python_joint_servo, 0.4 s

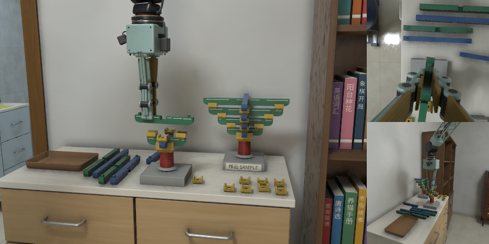R joints 27 37 91 0 53 -112, 767 -370 203, 0 1 -100, 100 -9 -1, 15. Torso joints 221. Camera -260 -678 378, 96 19 -19, 20 -98 -1
arm.servo_j([0.468, 0.645, 1.580, 0.008, 0.925, -1.958])
arm.gripper.move(0.015)
torso.move(0.221)

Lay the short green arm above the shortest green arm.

arm.servo_j([0.469, 0.661, 1.581, 0.001, 0.900, -2.031])
arm.gripper.move(0.000)
